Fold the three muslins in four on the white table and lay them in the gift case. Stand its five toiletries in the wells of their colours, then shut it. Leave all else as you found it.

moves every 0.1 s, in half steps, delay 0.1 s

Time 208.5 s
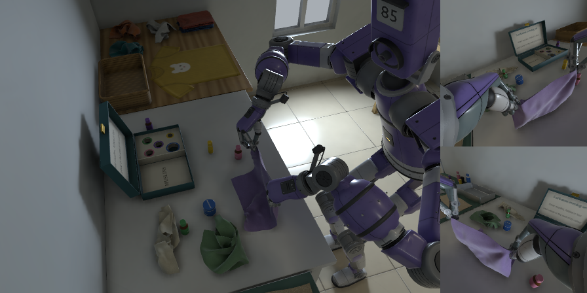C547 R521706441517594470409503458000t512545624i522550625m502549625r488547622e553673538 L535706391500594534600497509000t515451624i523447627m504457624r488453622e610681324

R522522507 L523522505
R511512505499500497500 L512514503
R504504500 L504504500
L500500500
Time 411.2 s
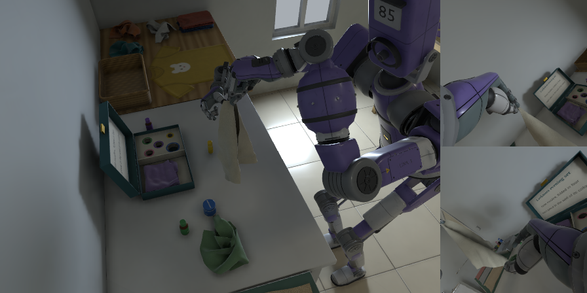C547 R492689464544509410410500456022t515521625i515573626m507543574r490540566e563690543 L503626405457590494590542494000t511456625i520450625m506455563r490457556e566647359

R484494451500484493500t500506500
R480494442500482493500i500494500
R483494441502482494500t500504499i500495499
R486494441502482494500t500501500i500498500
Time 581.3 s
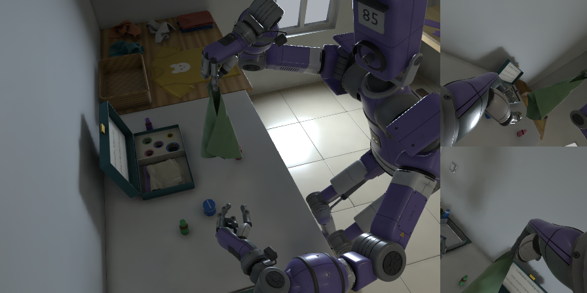C547 R490626418466591477424459449000t506549622i519540622m506546563r489543556e521648491 L503687367517507598598492483013t515472624i515432626m506456574r490460566e588697337

hold
hold
hold
hold
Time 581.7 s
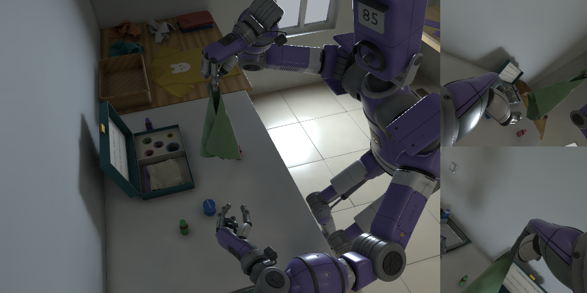C547 R490626418466591477424459449000t506549622i519540622m506546563r489543556e521648491 L503687367517507598598492483013t515472624i515432626m506456574r490460566e588697337

hold
hold
hold
hold
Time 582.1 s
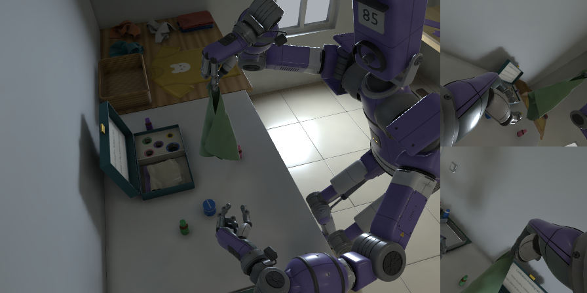C547 R490626418466591477424459449000t506549622i519540622m506546563r489543556e521648491 L503687367517507598598492483013t515472624i515432626m506456574r490460566e588697337

hold
hold
hold
hold
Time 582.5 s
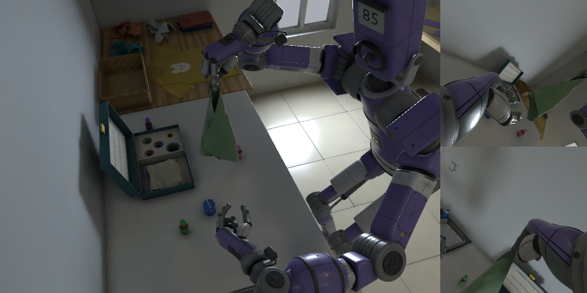C547 R490626418466591477424459449000t506549622i519540622m506546563r489543556e521648491 L503687367517507598598492483013t515472624i515432626m506456574r490460566e588697337

hold
hold
R502500501500492500500 L498498503503500499500
R502500501500482500500 L498496506
R501500503500478500500 L498496506502502501500
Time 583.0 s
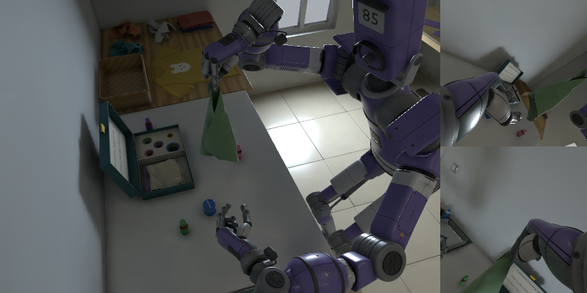C547 R491626417467591477425459447000t506549622i519540622m506546563r489543556e521648491 L503686367517506598598492483013t515472624i515432626m506456574r490460566e587697338

R501500503500478500500 L498496506
R501500503500478500500 L497496508503502502500
R501500503500478500500 L497496508503502502500
R501500503500480500500 L497496508502502501500
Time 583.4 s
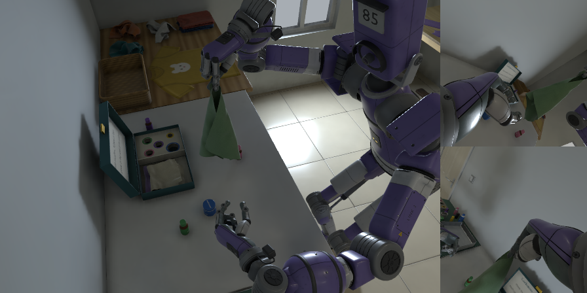C547 R491626418471591472435459436000t506549622i519540621m506546563r489543556e521651493 L502686369519505598598493482013t515472624i515432626m506456574r490460566e587698339

R502500501500478500500 L497494508502502501500
R502500501498478499500 L497494508503502502500
R502500501498478499500 L497494508
R502500501500478500500 L498494511501502503500
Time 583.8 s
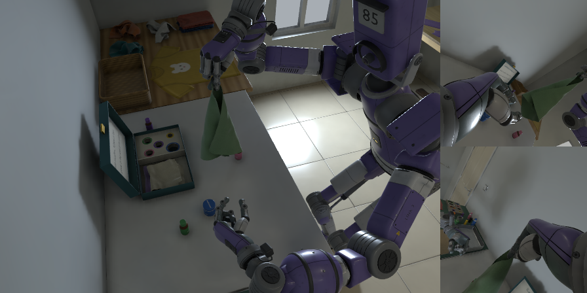C547 R492626418476591467447459426000t506550622i519539621m506546563r489543556e521653494 L502684371520503598598494480013t515472624i515432626m506456574r490460566e585698340

R502500501500478500500 L498494511501502503500
R502500501500480500500 L498494511502502501500
R502500501500478500500 L498494511503502502500
R502500501500478500500 L498494511503502502500
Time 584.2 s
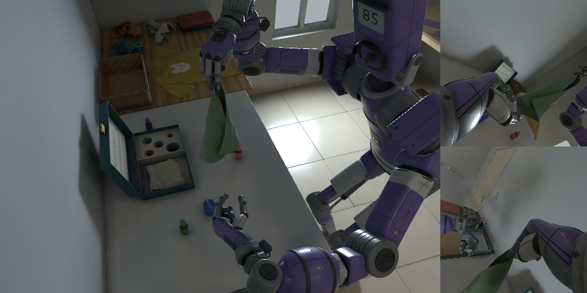C547 R492626418482591463459459418000t506550622i519539621m506546562r489543556e521654494 L501683373521503598598496479013t515472624i515432626m506456574r490460566e584698340

R501500503500478500500 L498494511502502501500
R502500501500478500500 L499492513502502501500
R502502501500478500500 L499494513502502501500
R502500501500480500500 L500494512502502501500
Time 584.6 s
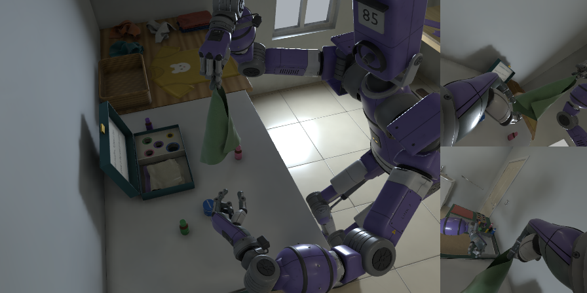C547 R493626418488591461474459412000t506550622i519538621m506546562r489543556e521654493 L501682375523501597597498477013t515472624i515432626m506456574r490460566e583698342

R502500501500478500500 L499494513502502501500
R503500502500478500500 L499494513503502502500
R502500501501478498500 L499494513
R502500501500480500500 L499496513501502503500
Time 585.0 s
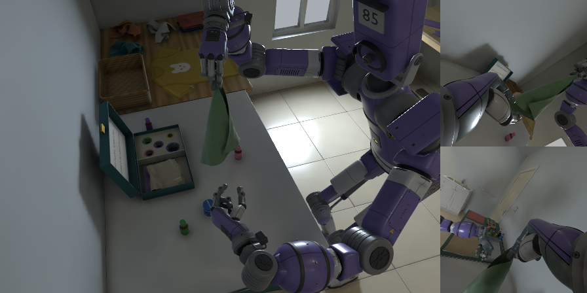C547 R494626419495591459489459409000t506550622i519538621m506546562r489543556e521654491 L501680378524500597597499476013t515472624i515432626m506456574r490460566e582699343

R502500501500478500500 L499496513
R502500501500478500500 L497496515500502500500
R503500499500480500500 L497496515501504498500
R500500500500478500500 L499496516500504500500
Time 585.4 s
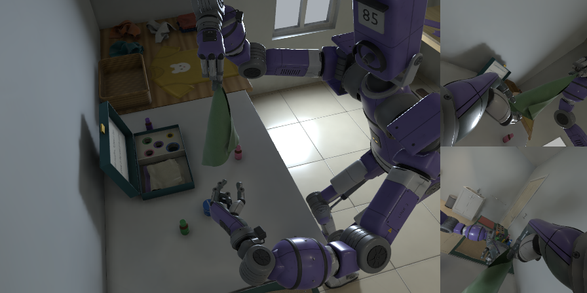C547 R494626419502591459504459409000t506550622i519538621m506546562r489543556e521652488 L500679381526500597597500474013t515472624i515432626m506456574r490460566e582699344

R502500501502478501500 L499496516
R503500499502478501500 L499496516500502500500
R502500501500480500500 L500496514
R500500500500488500500 L499498509
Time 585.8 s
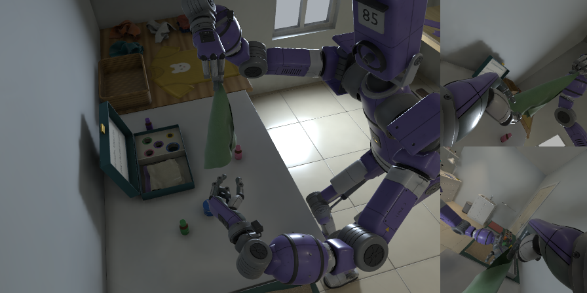C547 R495626419508591460520460411000t506550621i519538621m506546562r489543556e521649484 L500678385528500596596500472013t515472624i515432626m506456574r490460566e580699345

R500500500
hold
hold
hold
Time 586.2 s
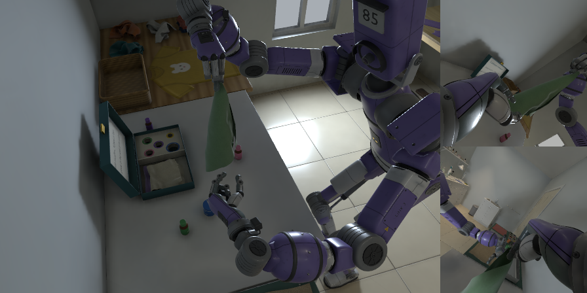C547 R495626419510591461524460412000t506550621i519538620m506546562r489543556e521647483 L500678386528500596596500472013t515472624i515432626m506456574r490460566e580700345

hold
hold
hold
hold
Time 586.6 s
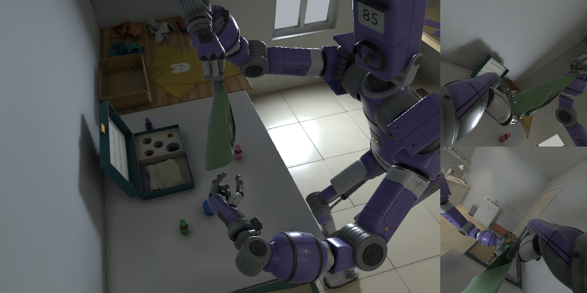C547 R495626419510591461524460412000t506550621i519538620m506546562r489543556e521647483 L500678386528500596596500472013t515472624i515432626m506456574r490460566e580700345

hold
hold
hold
hold
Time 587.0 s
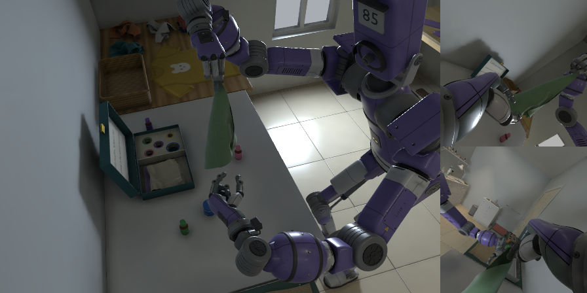C547 R495626419510591461524460412000t506550621i519538620m506546562r489543556e521647483 L500678386528500596596500472013t515472624i515432626m506456574r490460566e580700345

hold
hold
hold
hold
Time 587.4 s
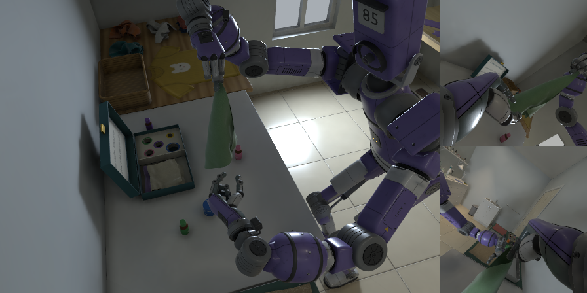C547 R495626419510591461524460412000t506550621i519538620m506546562r489543556e521647483 L500678386528500596596500472013t515472624i515432626m506456574r490460566e580700345

hold
hold
hold
hold
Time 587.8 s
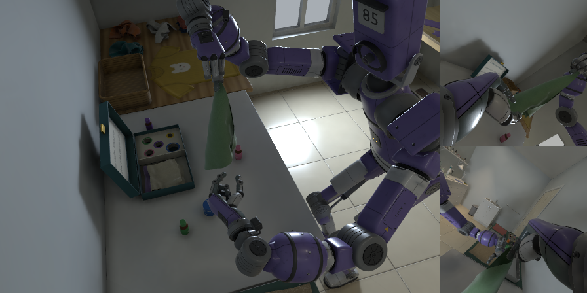C547 R495626419510591461524460412000t506550621i519538620m506546562r489543556e521647483 L500678386528500596596500472013t515472624i515432626m506456574r490460566e580700345

hold
hold
hold
hold
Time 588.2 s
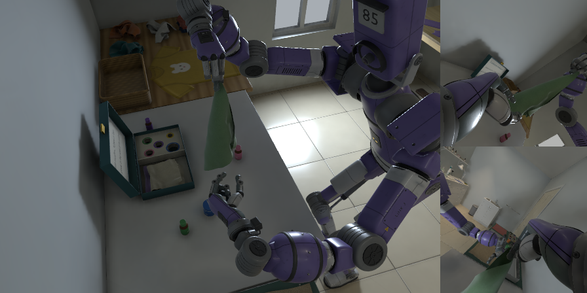C547 R495626419510591461524460412000t506550621i519538620m506546562r489543556e521647483 L500678386528500596596500472013t515472624i515432626m506456574r490460566e580700345

hold
hold
hold
hold
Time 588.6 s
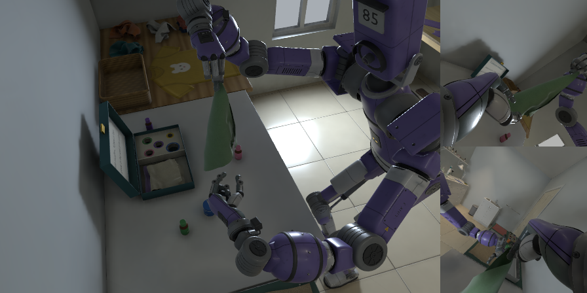C547 R495626419510591461524460412000t506550621i519538620m506546562r489543556e521647483 L500678386528500596596500472013t515472624i515432626m506456574r490460566e580700345

hold
hold
hold
hold
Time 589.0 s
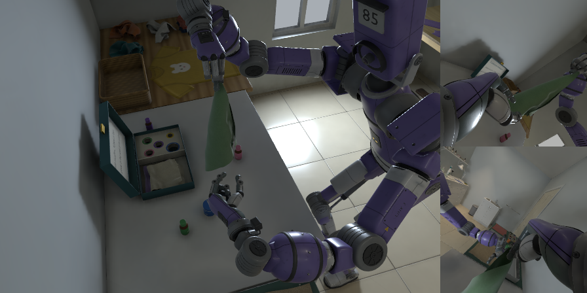C547 R495626419510591461524460412000t506550621i519538620m506546562r489543556e521647483 L500678386528500596596500472013t515472624i515432626m506456574r490460566e580700345

hold
hold
hold
hold
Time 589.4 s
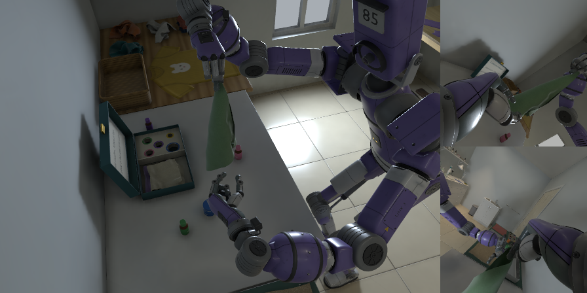C547 R495626419510591461524460412000t506550621i519538620m506546562r489543556e521647483 L500678386528500596596500472013t515472624i515432626m506456574r490460566e580700345

hold
hold
hold
hold
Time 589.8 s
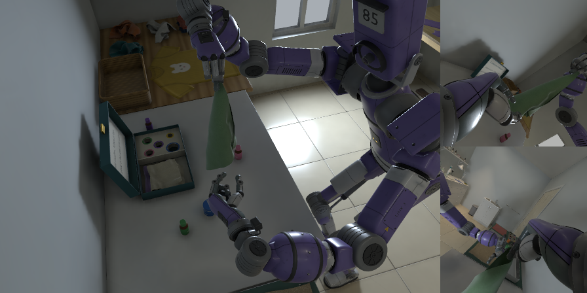C547 R495626419510591461524460412000t506550621i519538620m506546562r489543556e521647483 L500678386528500596596500472013t515472624i515432626m506456574r490460566e580700345

hold
hold
hold
hold
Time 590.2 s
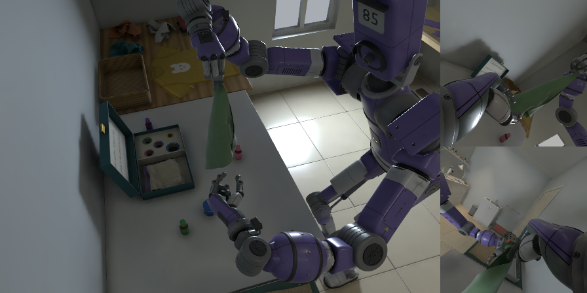C547 R495626419510591461524460412000t506550621i519538620m506546562r489543556e521647483 L500678386528500596596500472013t515472624i515432626m506456574r490460566e580700345

hold
hold
hold
hold
L500496514t500497500i500504500
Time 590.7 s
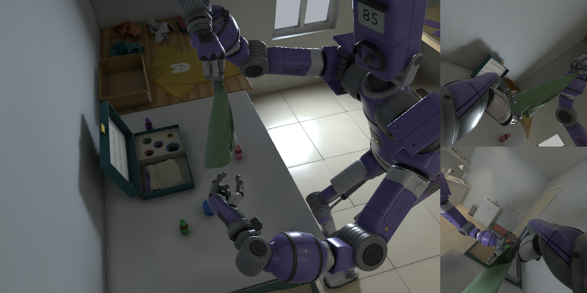C547 R495626419510591461524460412000t506550621i519538620m506546562r489543556e521647483 L500678386528500596596500472013t515472624i515432626m506456574r490460566e580700345

L501492527i500504499
L501492532t500499500i500502500
L501492532t500499500i500502500
L500492533t500494498i501507498m500500498r500500499
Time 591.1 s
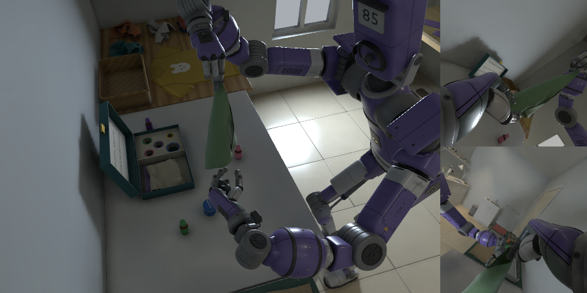C547 R495626419510591461524460412000t506550621i519538620m506546562r489543556e521647483 L500677391528500596596500472008t515469624i515436625m506456574r490460566e580701346

L500492533t500499500i500501500m499500500r500501500e499500502
L503492533t500496499i500504499m500500499r500500499
L501492527500500500500t500502501i500497501m500500501r500500501
L501498517t500498500i500501500r500499500
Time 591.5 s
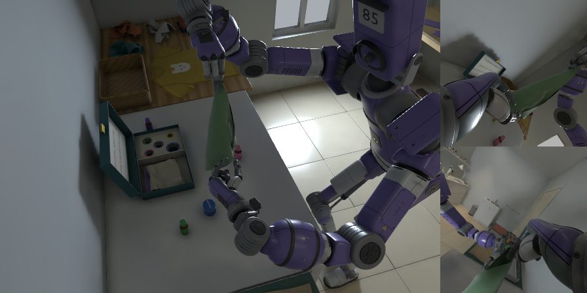C547 R495626419510591461524460412000t506550621i519538620m506546562r489543556e521647483 L500675398528500596596500472004t515467623i516439625m506456573r490460565e580701347

L501500506t500502501i500497501r500500501
hold
hold
Lt500501500
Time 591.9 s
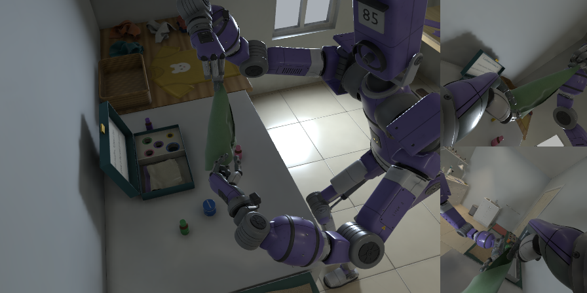C547 R495626419510591461524460412000t506550621i519538620m506546562r489543556e521647483 L501675400528500596596500472006t515468624i516437626m506456574r490460566e580702348

hold
Li499499500
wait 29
L500500507
L500500514
L501502517
L500502514
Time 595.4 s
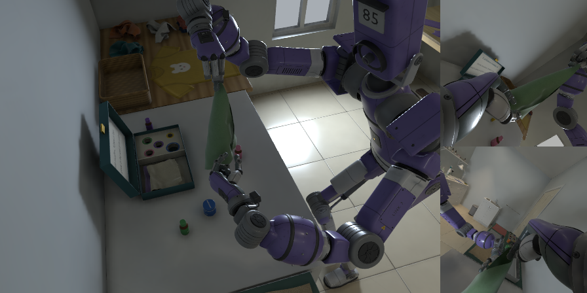C547 R495626419510591461524460412000t506550621i519538620m506546562r489543556e521647483 L501675402529500596596500471007t515468624i515436626m506456574r490460566e580702348

L502502516
L502500516
L501500517
L501502517
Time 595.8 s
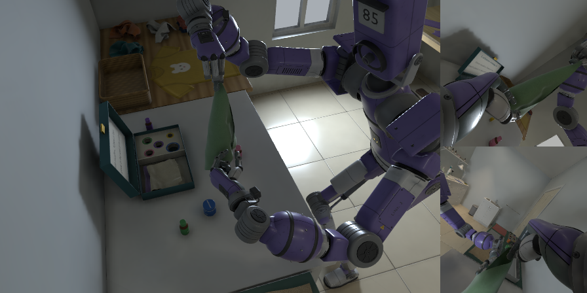C547 R495626419510591461524460412000t506550621i519538620m506546562r489543556e521647483 L501675405528500596596500472007t515468624i515436626m506456574r490460566e580703349

L502502516i500501500
L502502516
L500502514
L500502514
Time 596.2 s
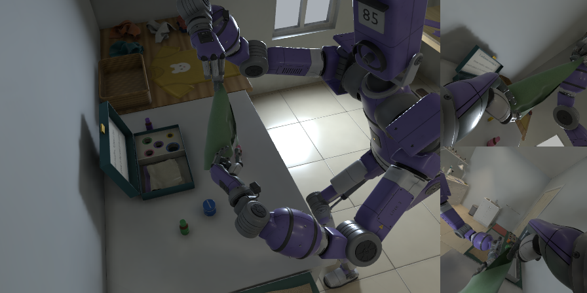C547 R495626419510591461524460412000t506550621i519538620m506546562r489543556e521647483 L501675409529500596596500471006t515468624i515437626m506456574r490460566e580704350

hold
L501500503
hold
hold
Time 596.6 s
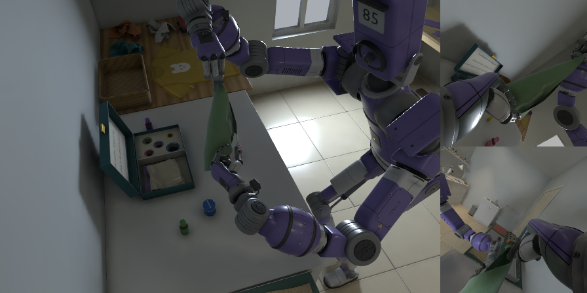C547 R495626419510591461524460412000t506550621i519538620m506546562r489543556e521647483 L501675411528500596596500472006t515468624i515437626m506456574r490460566e580705351

hold
hold
hold
hold
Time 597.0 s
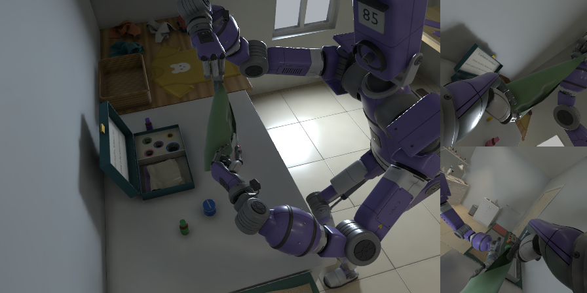C547 R495626419510591461524460412000t506550621i519538620m506546562r489543556e521647483 L501675411528500596596500472006t515468624i515437626m506456574r490460566e580705351

hold
hold
hold
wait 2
L503494485500492500500t500504500i500497499
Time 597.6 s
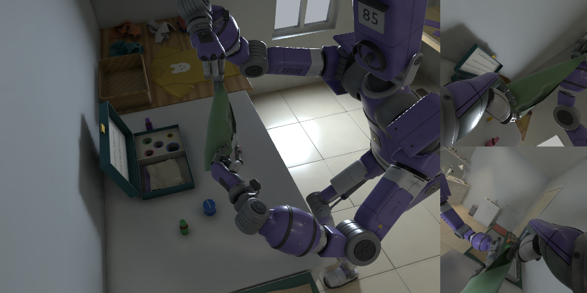C547 R495626419510591461524460412000t506550621i519538620m506546562r489543556e521647483 L501675411528500596596500472006t515468624i515437626m506456574r490460566e580705351

L504486472500482500500
L507484471500478500500
L507486478500478500500
L506484487500476500500
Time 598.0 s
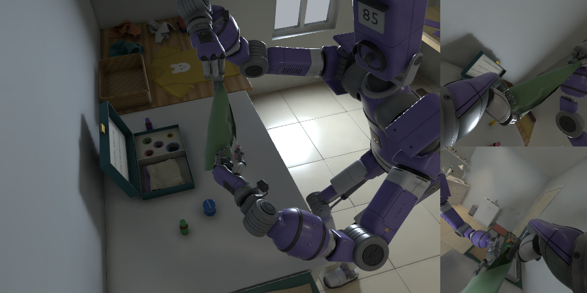C547 R495626419510591461524460412000t506550621i519538620m506546562r489543556e521647483 L502673406518500598598500482011t515472624i515435625m506456574r490460566e585705347

L507484497500472500500
L509484501500470500500
L511486502500470500500
L514484504500470500500
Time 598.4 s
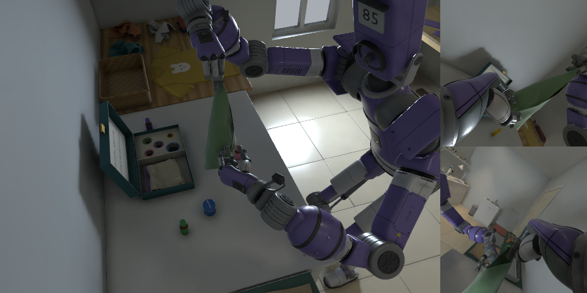C547 R495626419510591461524460412000t506550621i519538620m506546562r489543556e521647483 L502670405497500600600500503012t515472624i515434625m506456574r490460566e593706342

L517484506500472500500
L522484510500472500500
L523484512500472500500
L523482512502470501500e508538532
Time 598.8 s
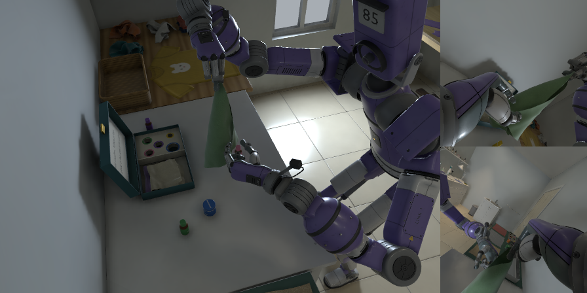C547 R495626419510591461524460412000t506550621i519538620m506546562r489543556e521647483 L505666406476501597597500524012t515472624i515434625m506456574r490460566e599705337

L521484511503470499500e503544543
L514490504501480498500e499530531
L503496499500494500500
hold
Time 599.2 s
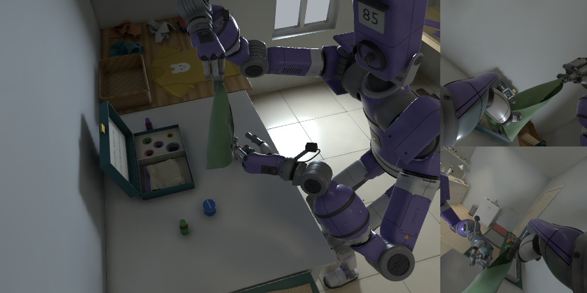C547 R495626419510591461524460412000t506550621i519538620m506546562r489543556e521647483 L509663408457500590590500543012t515472624i515434625m506456574r490460566e600712344

hold
hold
hold
hold
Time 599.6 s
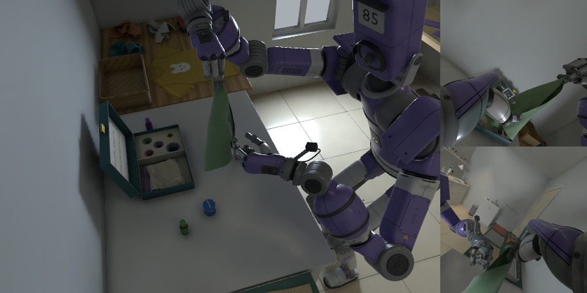C547 R495626419510591461524460412000t506550621i519538620m506546562r489543556e521647483 L509663408457500590590500543012t515472624i515434625m506456574r490460566e600712344

hold
hold
hold
hold
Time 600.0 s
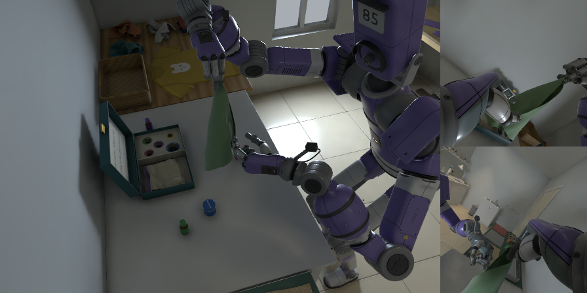C547 R495626419510591461524460412000t506550621i519538620m506546562r489543556e521647483 L509663408457500590590500543012t515472624i515434625m506456574r490460566e600712344

hold
hold
hold
hold
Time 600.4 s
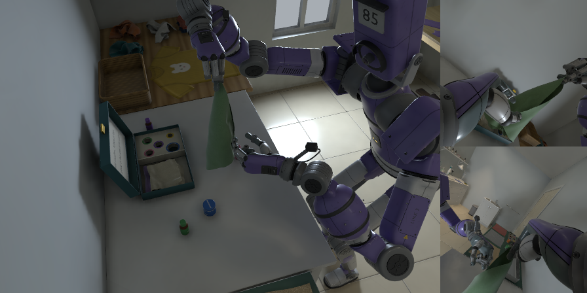C547 R495626419510591461524460412000t506550621i519538620m506546562r489543556e521647483 L509663408457500590590500543012t515472624i515434625m506456574r490460566e600712344

hold
hold
hold
hold
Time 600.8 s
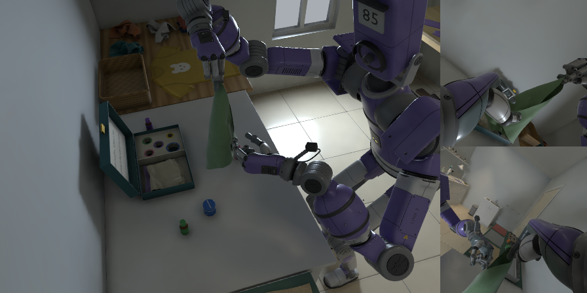C547 R495626419510591461524460412000t506550621i519538620m506546562r489543556e521647483 L509663408457500590590500543012t515472624i515434625m506456574r490460566e600712344

hold
hold
hold
hold
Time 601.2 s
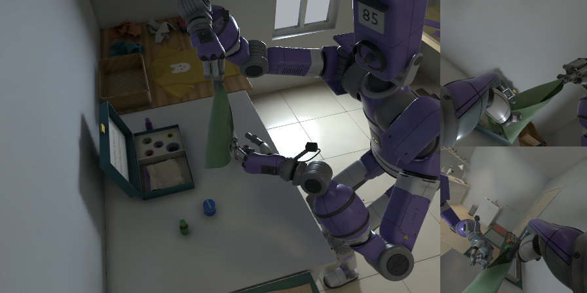C547 R495626419510591461524460412000t506550621i519538620m506546562r489543556e521647483 L509663408457500590590500543012t515472624i515434625m506456574r490460566e600712344

hold
hold
hold
hold
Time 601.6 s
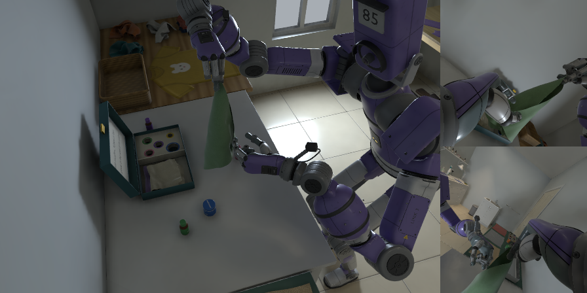C547 R495626419510591461524460412000t506550621i519538620m506546562r489543556e521647483 L509663408457500590590500543012t515472624i515434625m506456574r490460566e600712344

hold
hold
hold
hold
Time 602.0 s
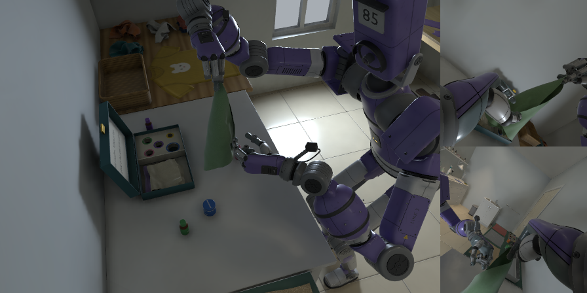C547 R495626419510591461524460412000t506550621i519538620m506546562r489543556e521647483 L509663408457500590590500543012t515472624i515434625m506456574r490460566e600712344

hold
hold
hold
hold
